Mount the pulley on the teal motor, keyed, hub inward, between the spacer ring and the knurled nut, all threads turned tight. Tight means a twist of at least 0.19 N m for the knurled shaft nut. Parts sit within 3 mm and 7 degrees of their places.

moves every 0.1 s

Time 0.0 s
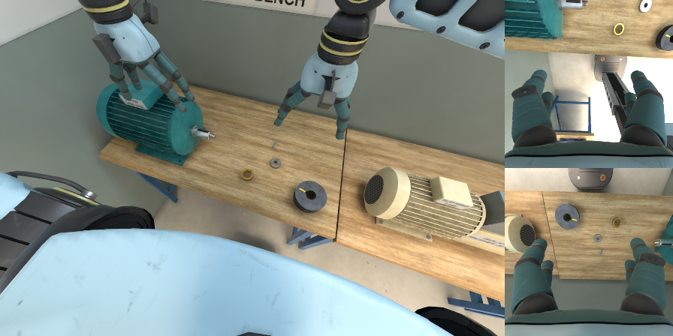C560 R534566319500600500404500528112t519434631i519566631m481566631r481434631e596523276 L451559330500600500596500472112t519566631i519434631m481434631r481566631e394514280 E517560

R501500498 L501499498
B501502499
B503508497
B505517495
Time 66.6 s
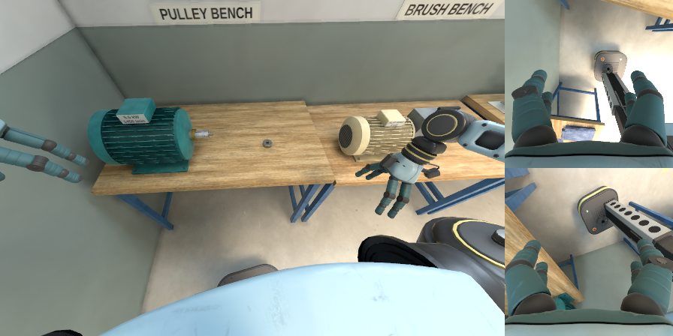C555 R592612309473593476489473404112t519427627i519573627m481573627r481427627e627537252 L409560288500600500597500526112t519566631i519434631m481434631r481566631e387515216 E486555

hold
hold
hold
hold
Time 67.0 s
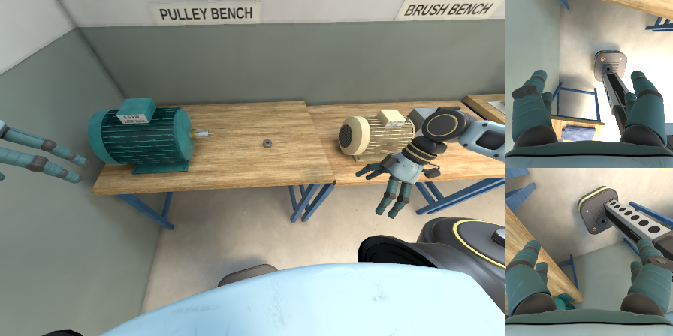C555 R592612309473593477489473404112t519427627i519573627m481573627r481427627e627537252 L409560288500600500597500526112t519566631i519434631m481434631r481566631e386515216 E486555

hold
hold
R500501499 L500501499
R500503498e500504500 L500503498e500504500
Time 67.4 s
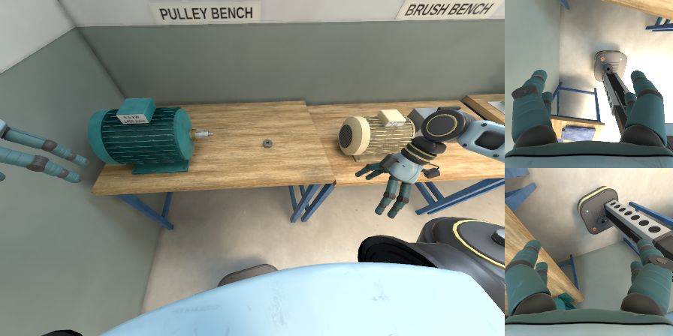C555 R592612309473593476490473404112t519427627i519573627m481573627r481427627e627537252 L409560288500600500597500526112t519566631i519434631m481434631r481566631e386515216 E486555

R500507498e500508500 L500507498e500508500
R500511499e500513500 L500511498e500513500
R500515499e500516500 L500515499e500516500
R500519499e500520500 L500519499e500520500
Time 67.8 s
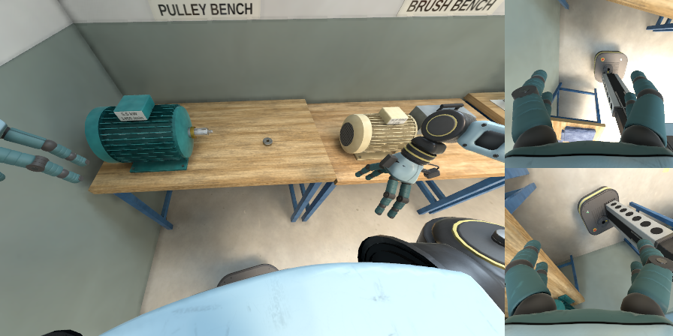C555 R592612309473593476489473404112t519427627i519573627m481573627r481427627e627537252 L409560288500600500597500526112t519566631i519434631m481434631r481566631e386515216 E486555

R500523499e500523500 L500523499e500523500
R500526499e500525500 L500527498e500526500
R500530499e500527501 L500530498e499528500
R500530499e500527501 L500530498e499528500
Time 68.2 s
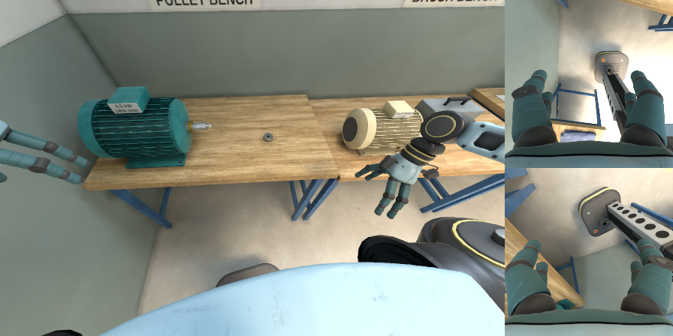C555 R592613309473593476490473404112t519427627i519573627m481573627r481427627e627536252 L409561288500600500597500526112t519566631i519434631m481434631r481566631e386514216 E486555

R500529499e500527501 L500528499e499527500
R500526499e500526500 L500526499e500525500
R500524499e500525500 L500525499e500525500
R500524499e500525500 L500524499e500525500
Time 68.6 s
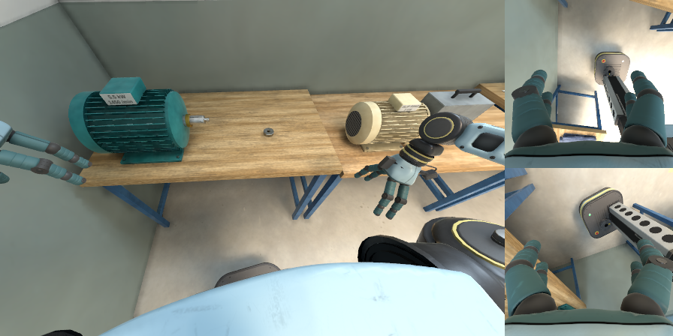C555 R592613309473593476490473404112t519427627i519573627m481573627r481427627e627537252 L409562288500600500597500526112t519566631i519434631m481434631r481566631e386515216 E486555

R500525499e500525500 L500525499e500525500
R500526499e500526500 L500526499e500525500
R500525499e500525500 L500525499e500525500
R500525499e500525500 L500525498e500526500
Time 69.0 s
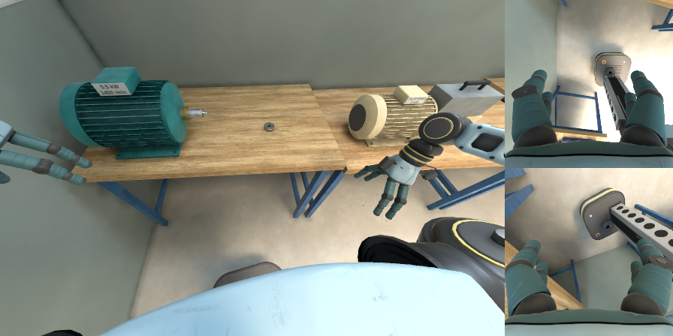C555 R592614309473593476489473404112t519427627i519573627m481573627r481427627e627537253 L409562288500600500597500526112t519566631i519434631m481434631r481566631e386515216 E486555

R500524499e500525500 L500524498e500526500
R500525499e500526500 L500526498e500526500
R500525499e500526500 L500525499e500525500
R500525499e500526500 L500525499e500525500
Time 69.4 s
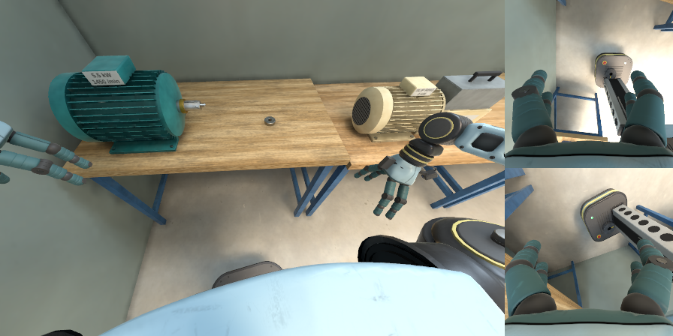C555 R592614309473593476489473404112t519427627i519573627m481573627r481427627e627537253 L409562288500600500597500526112t519566631i519434631m481434631r481566631e386515216 E486555

R500524499e500525500 L500524499e500525500
R501524499e500525499 L500524499e500525500
R501524499e500525499 L500524499e500525500
R500526499e500526500 L500526499e500525500
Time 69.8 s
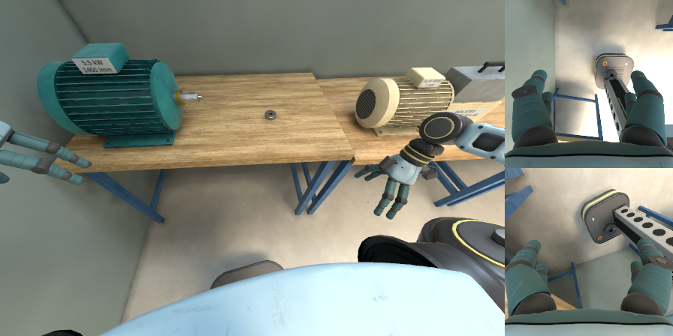C555 R592614309473593476489473404112t519427627i519573627m481573627r481427627e627537252 L409562288500600500597500526112t519566631i519434631m481434631r481566631e386515216 E486555

R500525499e500526500 L500526499e500525500
R500525499e500525500 L500525499e500525500
R500524499e500525500 L500524499e500525500
R500523499e500525500 L500523499e500525500
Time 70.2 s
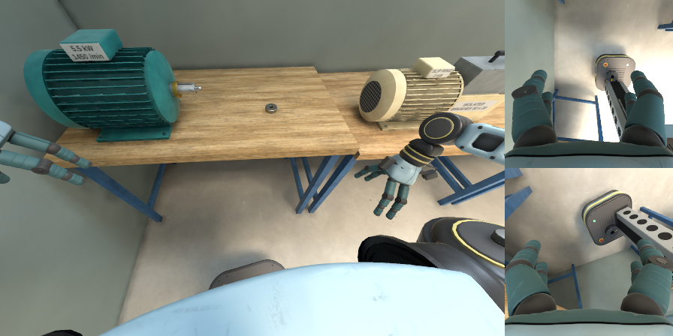C555 R592614309473593476489473404112t519427627i519573627m481573627r481427627e627537252 L409562288500600500597500526112t519566631i519434631m481434631r481566631e386515216 E486555

R500525499e500525500 L500525499e500525500
R500524499e500525500 L500524499e500525500
R500526499e500525501 L500526499e500525500
R500524499e500525500 L500524499e500525500
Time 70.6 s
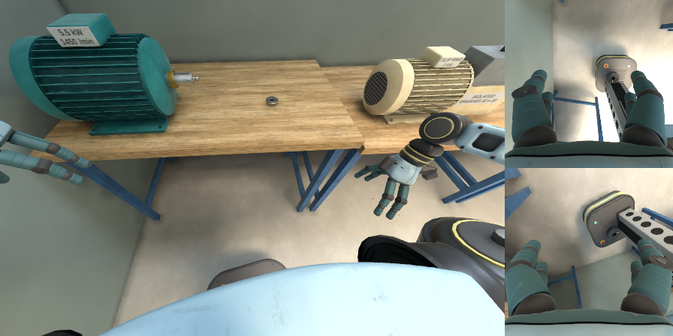C555 R592614309473593476489473404112t519427627i519573627m481573627r481427627e627537252 L409562288500600500597500526112t519566631i519434631m481434631r481566631e386515216 E486555

R500525499e500526500 L500525499e500525500
R500524499e500526500 L500524499e500525500
R500524499e500525500 L500525499e500525500
R500524500e500525500 L500524499e500525500
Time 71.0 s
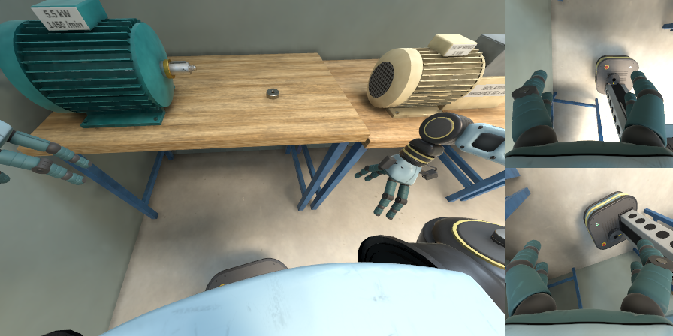C555 R592614309473593476489473404112t519427627i519573627m481573627r481427627e627537252 L409562288500600500597500526112t519566631i519434631m481434631r481566631e386515216 E486555

R500525500e500525500 L500525499e500525500
R500525499e500526500 L500525499e500525500
R500524499e500525500 L500524499e500525500
R500524499e500525500 L500524499e500525500
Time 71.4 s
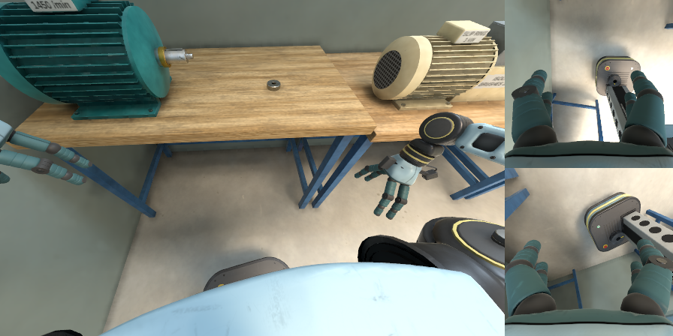C555 R592613309473593476489473404112t519427627i519573627m481573627r481427627e627537252 L409562288500600500597500526112t519566631i519434631m481434631r481566631e386515216 E486555

R500525499e500525500 L500525499e500525500
R500524499e500525500 L500524499e500525500
R500523499e500525500 L500523499e500525500
R500520500e500525499 L500520499e501524500
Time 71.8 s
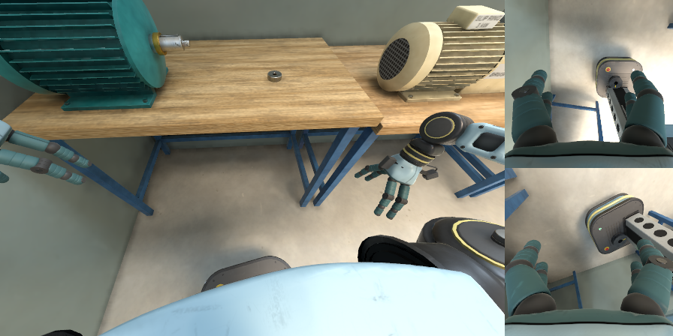C555 R592613309473593476489473404112t519427627i519573627m481573627r481427627e627537252 L409562288500600500597500526112t519566631i519434631m481434631r481566631e386515216 E486555

R500518499e500524499 L500518499e502522500
R500514499e500518499 L500514499e501517500
R500510499e500512500 L500510499e501511500
hold
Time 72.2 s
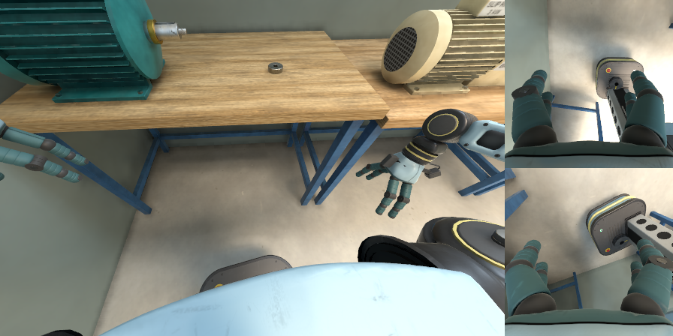C555 R592612309473593476489473404112t519427627i519573627m481573627r481427627e627537252 L409560288500600500597500526112t519566631i519434631m481434631r481566631e386515216 E486555

hold
hold
hold
R500502499 L500503499
R500508499e500508500 L500508499e500508500
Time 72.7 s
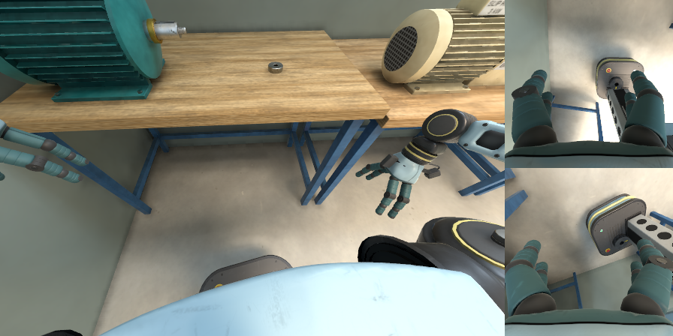C555 R592612309473593476489473404112t519427627i519573627m481573627r481427627e627537252 L409560288500600500597500526112t519566631i519434631m481434631r481566631e386515216 E486555

R500516500e500517500 L500516499e500516500
R500524500e500525501 L500524499e500524500
R500530500e500527501 L500530499e499528500
R500532499e500527502 L500532499e498529500
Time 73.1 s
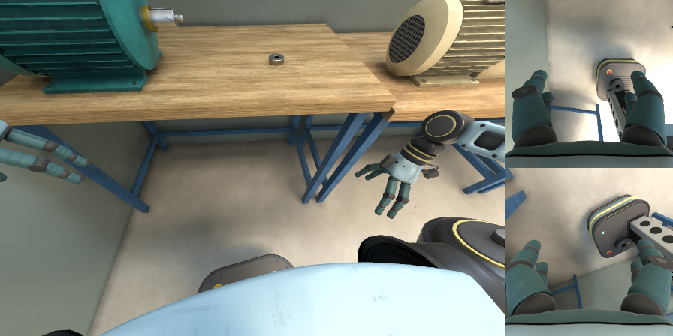C555 R592613309473593476490473404112t519427627i519573627m481573627r481427627e627536252 L409561288500600500597500526112t519566631i519434631m481434631r481566631e386514216 E486555

R500528499e500526501 L500528499e499527500
R500526499e500525500 L500526499e499526500
R500524499e500525500 L500524499e500525500
R500524499e500525500 L500524499e500525500
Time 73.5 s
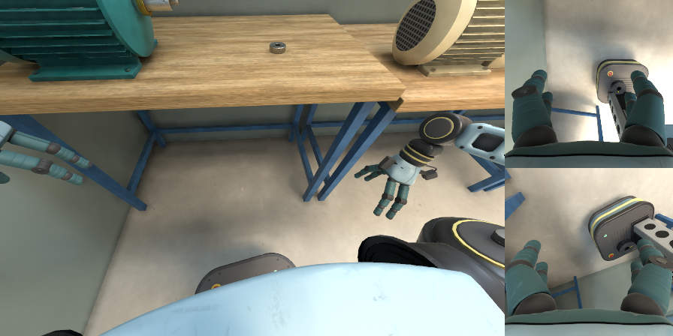C555 R592614309473593476490473404112t519427627i519573627m481573627r481427627e627537253 L409562288500600500597500526112t519566631i519434631m481434631r481566631e386515216 E486555

R500524499e500525500 L500524499e500525500
R500524499e500525500 L500524499e500525500
R500524500e500525500 L500524499e500525500
R500521500e500525499 L500521499e501524500
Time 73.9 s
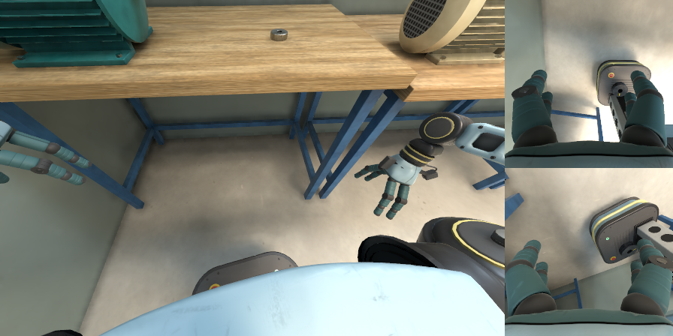C555 R592613309473593476489473404112t519427627i519573627m481573627r481427627e627537252 L409562288500600500597500526112t519566631i519434631m481434631r481566631e386515216 E486555

R500515500e500521498 L500515499e502519500
R500507499
hold
hold
hold
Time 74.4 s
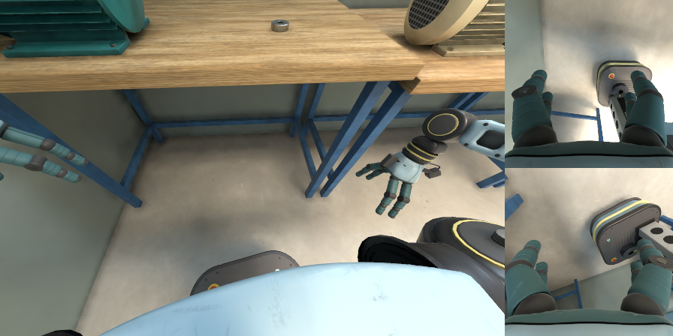C555 R592612309473593477489473404112t519427627i519573627m481573627r481427627e627537252 L409560288500600500597500526112t519566631i519434631m481434631r481566631e386515216 E486555

hold
R500499500 L500499499
R500493500e500493500 L500493499e500493501
R500484499e500485500 L500484500e500484501
R500475499e500477499 L500475500e500476501
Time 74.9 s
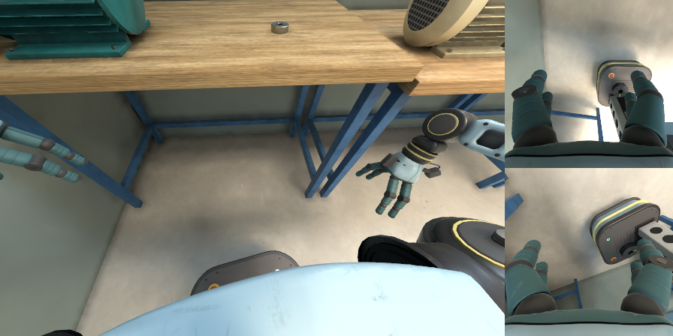C555 R592611309473593476489473404112t519427627i519573627m481573627r481427627e627537252 L409560288500600500597500526112t519566631i519434631m481434631r481566631e386515216 E486555

R500470499e500474499 L500471499e501473500
R500470499e500474499 L500470499e501473500
R500474499e500475500 L500474499e500474500
R500482500e500476502 L500481499e499478500
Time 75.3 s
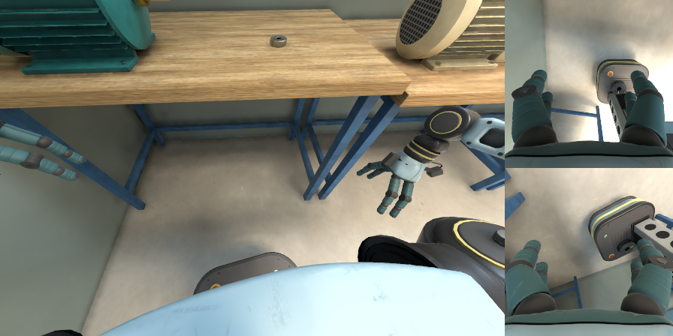C555 R592610309473593476489473404112t519427627i519573627m481573627r481427627e627537251 L409558288500600500597500526112t519566631i519434631m481434631r481566631e387515216 E486555

R500491500
hold
hold
hold
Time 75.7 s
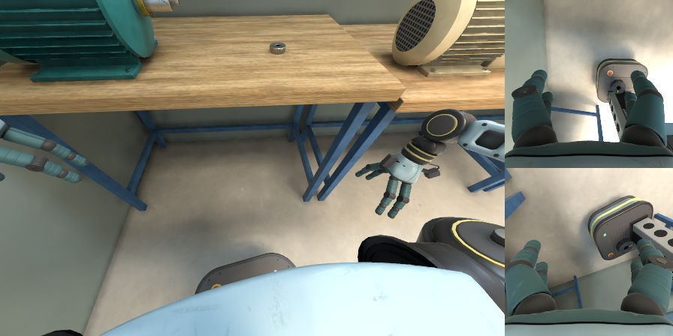C555 R592612309473593476490473404112t519427627i519573627m481573627r481427627e627537252 L409560288500600500597500526112t519566631i519434631m481434631r481566631e386515216 E486555

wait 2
Lt500497501i500502501m500502501r500498501
Lt500476508i500510504m500510504r500490504
Lt500447508i500528509m500528509r500472509
Lt500424498i500544509m500544509r500456509
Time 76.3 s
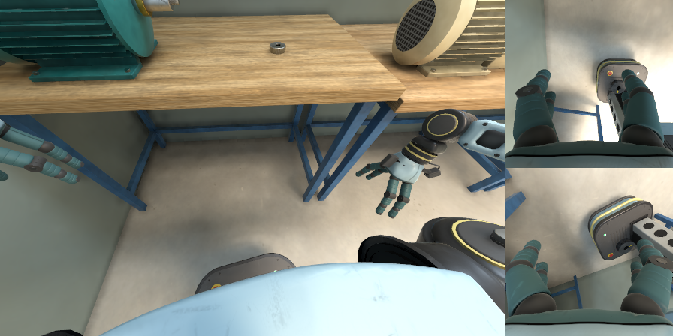C555 R592612309473593476489473404112t519427627i519573627m481573627r481427627e627537252 L409560288500600500597500526087t519545638i519442635m481442635r481558635e386515216 E486555

Lt500420480i500543506m500543506r500457506
Lt500444477
Li500515500m500515500r500485500
Lt500488492i500510499r500495499
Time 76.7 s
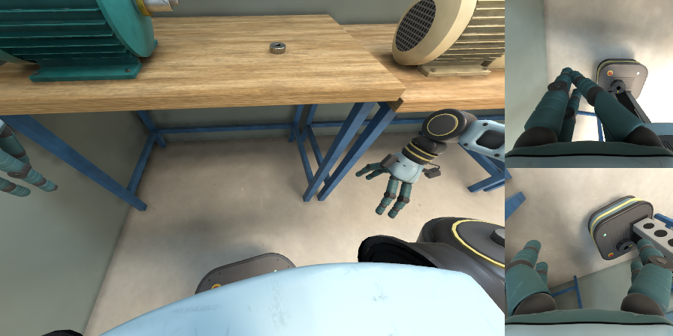C555 R592612309473593476489473404112t519427627i519573627m481573627r481427627e627537252 L409560288500600500597500526000t519480629i519469641m481482641r481518641e386515216 E486555

Lt497496496i500521496m500507496r500496497
Lt490505499i500518487m500505487r500496486
Lt487515502i500520472m500506472r500496472
Lt487518502i500513469m500500470r500498467
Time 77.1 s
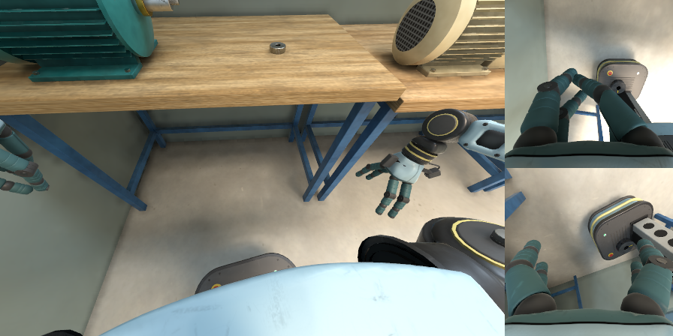C555 R592612309473593476489473404112t519427627i519573627m481573627r481427627e627537252 L409560288500600500597500526000t511486629i519478635m481490632r481511632e386515216 E486555

Lt491514501i500509475m500497477r500502475
Lt495508501i500504484
Li500498495m500497496r500502495
Li500497498m500498497r500501497
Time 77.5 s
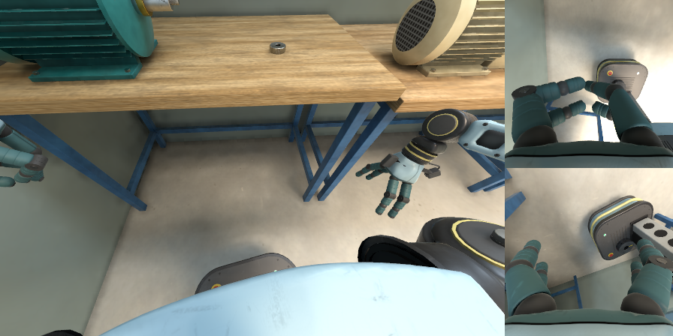C555 R592612309473593476489473404112t519427627i519573627m481573627r481427627e627537252 L409560288500600500597500526000t502501631i519488609m481488609r481512607e386515216 E486555

L501500500t499499500i500498497m500499497
L503506502501496496500i500500497m500500497
L508516507503489488500t499499500i500501497e494510498
L515529513505479477500i500501498e489521496
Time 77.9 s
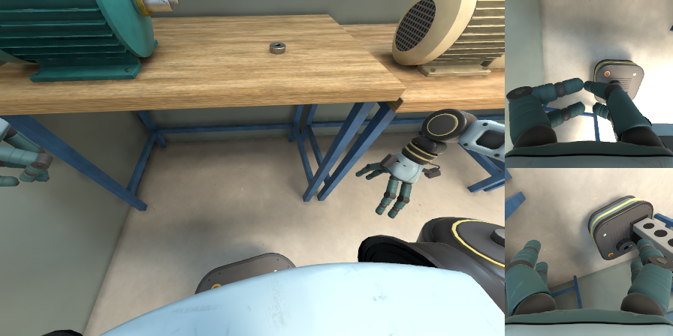C555 R592612309473593476489473404112t519427627i519573627m481573627r481427627e627537252 L410562289505600501595495530000t502500632i519486607m481487606r481513605e386516216 E486555

L523540521505468465500m500500499e486530494
L531546528503456455500i500501499e483542492
L537548535499446445500e483551491
L538546540492437438500e485558491
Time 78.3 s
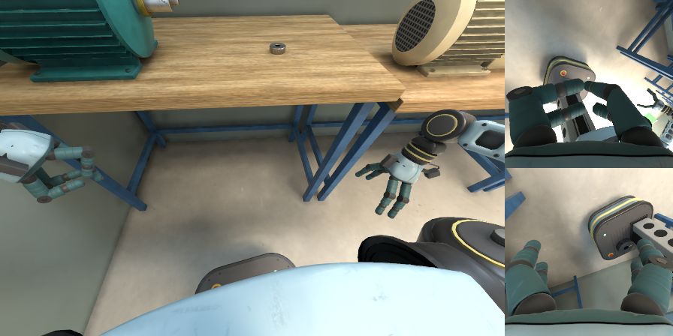C555 R592612309473593476489473404112t519427627i519573627m481573627r481427627e627537252 L421577299547587518558455567000t501500632i519487606m481488605r481513605e381528214 E486555

L535545543484432433500e488566490
Re500502501 L528546543475430431500
L522550539469433432500
L517556531465438437500e503559497
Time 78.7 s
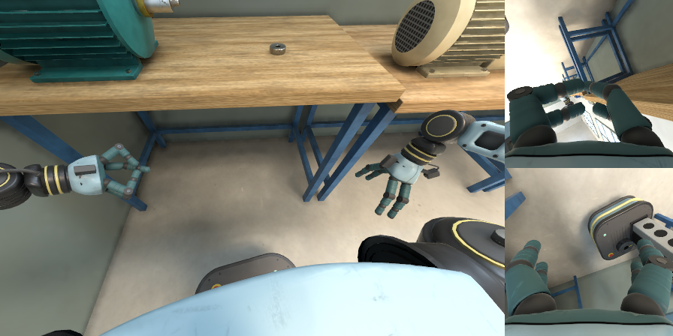C555 R592612309473593476489473404112t519427627i519573627m481573627r481427627e627537252 L432593314572543555454470584000t501500632i519487606m481487605r481513605e378551211 E486555

L514559521464446444500e506552499
L514557510467455453500
L513549502472466464500
L510536498480477475500
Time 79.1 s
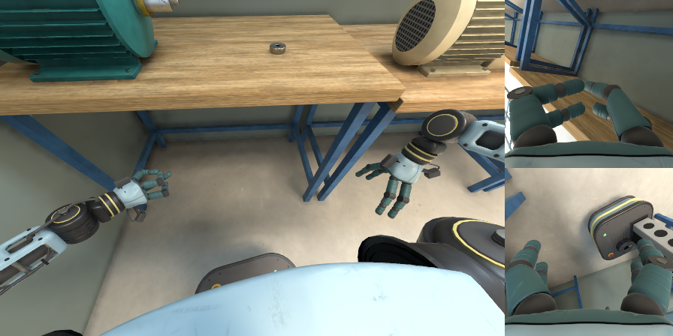C555 R592612309473593477489473404112t519427627i519573627m481573627r481427627e627537252 L437612321554530578418539542000t501500632i519487606m481487605r481513605e380568211 E486555

L506520497488487487500
hold
hold
L500500499500500500500
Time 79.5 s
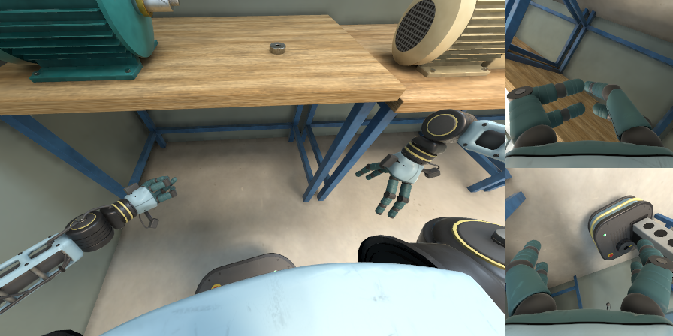C555 R592612309473593476489473404112t519427627i519573627m481573627r481427627e627537252 L438617320549532581419552528000t501500632i519487606m481487605r481513605e381571211 E486555

hold
hold
L501501499499499499500
L503509498495495494500
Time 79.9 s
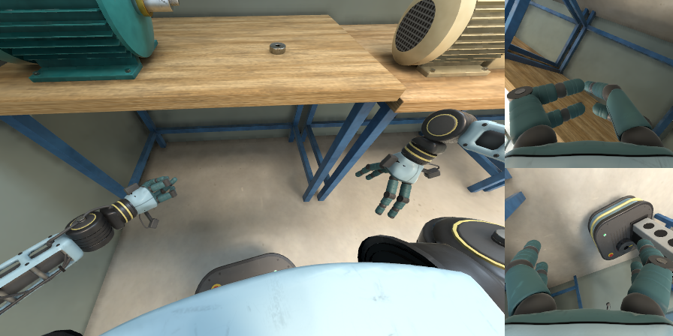C555 R592612309473593476489473404112t519427627i519573627m481573627r481427627e627537252 L438617320549532581419552528000t501500632i519487606m481487605r481513605e381571211 E486555

L509524494487487486500
L517542487477478476500e509524501
L529561476467469468500e514533502
L543576459457462462500e520540504
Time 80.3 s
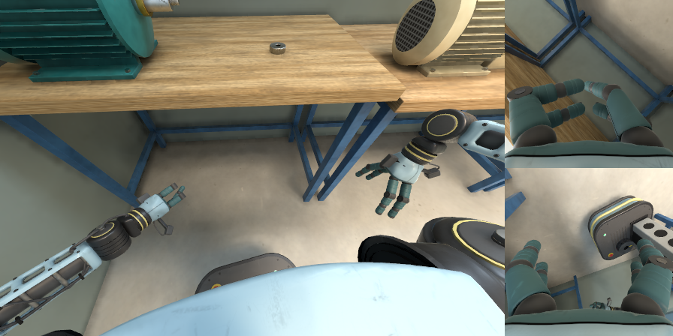C555 R592612309473593476489473404112t519427627i519573627m481573627r481427627e627537252 L443630317539540583433574496000t501500632i519487605m481487605r481513605e384578212 E486555

L560586437448458461500e525544506
L575585411441457464500e530546507
L586574387437459471500e535545509
L588554369436463481500e538543511
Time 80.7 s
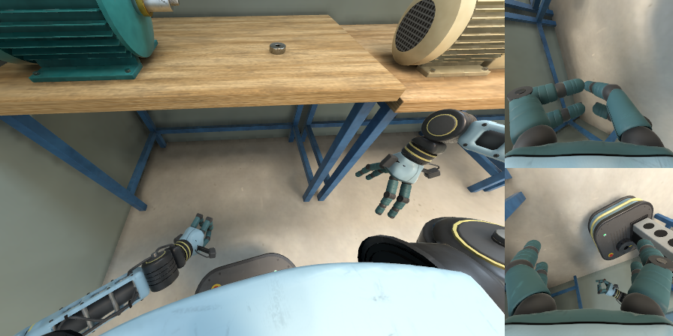C555 R592612309473593476489473404112t519427627i519573627m481573627r481427627e627537252 L467660290527575561490565425000t501500632i519487605m481487605r481513605e394594213 E486555

L580531360439470491500e539538512
L563509364446478500500e538533512
L543493378456485507500e534526511
L526486401467492510500e529520510
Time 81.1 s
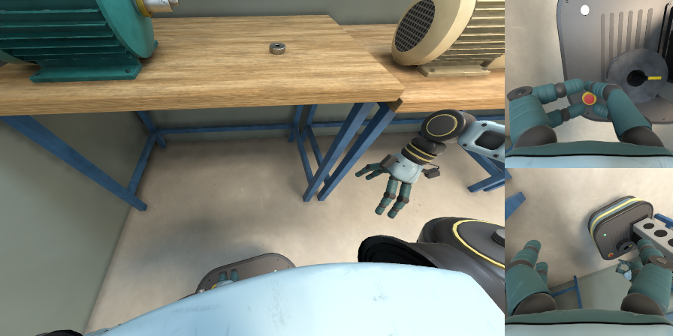C555 R592612309473593476490473404112t519427627i519573627m481573627r481427627e627537252 L491668242520597510522506403000t501500632i519487605m481487605r481513605e407607217 E486555

L513485428477496510500e523514509
L505489458486499507500e514509506
L500494481e507504504
L499498494
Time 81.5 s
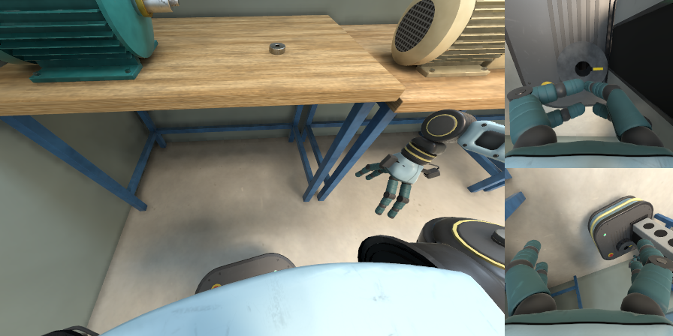C555 R592612309473593476490473404112t519427627i519573627m481573627r481427627e627537252 L495664222511599491526488404000t501500632i519487605m481487605r481513605e413610219 E486555

hold
hold
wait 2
L499502501
L499510502
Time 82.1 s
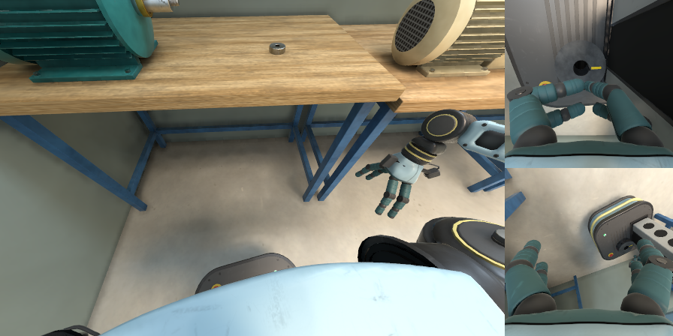C555 R592612309473593476489473404112t519427627i519573627m481573627r481427627e627537252 L495664222511599490526487404000t501500632i519487605m481487605r481513605e413610219 E486555

L498521503
L498530504
L498533504
L498531504
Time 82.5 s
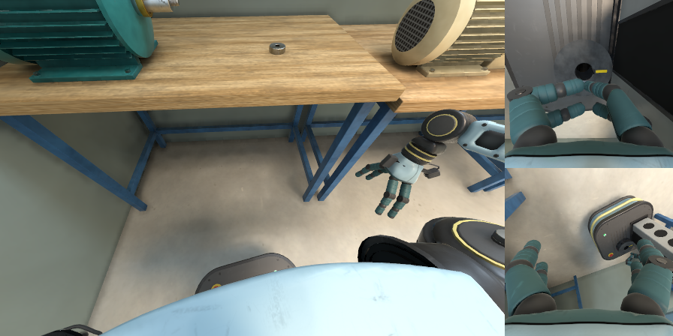C555 R592612309473593476489473404112t519427627i519573627m481573627r481427627e627537252 L494673223510599490526487404000t501500632i519487605m481487605r481513605e413610219 E486555

L498526503
L498516502
L499507500
L500502500
